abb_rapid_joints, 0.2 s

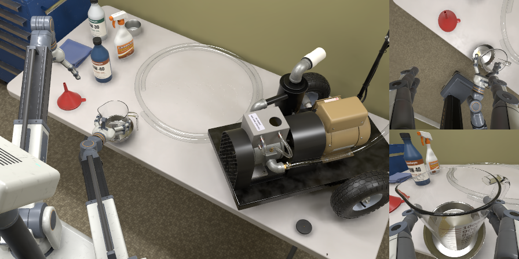R joints -49 71 219 98 33 4, 668 343 104, 91 22 -35, 24 -97 0, 119, tips 0 -73 145, 12 64 147, -12 62 147. L joints 33 108 244 0 -108 90, 580 515 356, 0 0 -100, 54 -84 0, 126, tips 0 75 145, 12 -74 147, -12 -74 147. Torso joints 628. Camera -203 -505 1554, 55 29 -79, 50 -86 4
T_ROB_R: MoveAbsJ [-49.2,71.1,219.2,98.1,33.3,4.4], vmax, fine, tool0;
T_ROB_R: g_MoveTo 118.6;
T_ROB_R: Set_thumb [0.0,-72.8,144.8];
T_ROB_R: Set_index [11.5,63.6,146.7];
T_ROB_R: Set_middle [-11.5,62.1,147.0];
T_ROB_L: MoveAbsJ [33.0,107.9,243.7,0.1,-108.0,89.7], vmax, fine, tool0;
T_ROB_L: g_MoveTo 126.1;
T_ROB_L: Set_thumb [0.0,75.1,145.4];
T_ROB_L: Set_index [11.5,-74.1,146.5];
T_ROB_L: Set_middle [-11.5,-74.1,146.5];
Set_torso [627.7];

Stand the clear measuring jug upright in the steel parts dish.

T_ROB_R: MoveAbsJ [-49.5,71.3,212.5,98.5,33.6,4.2], vmax, fine, tool0;
T_ROB_R: g_MoveTo 126.1;
T_ROB_R: Set_thumb [0.0,-76.8,144.8];
T_ROB_R: Set_index [11.5,72.6,146.7];
T_ROB_R: Set_middle [-11.5,72.1,147.0];
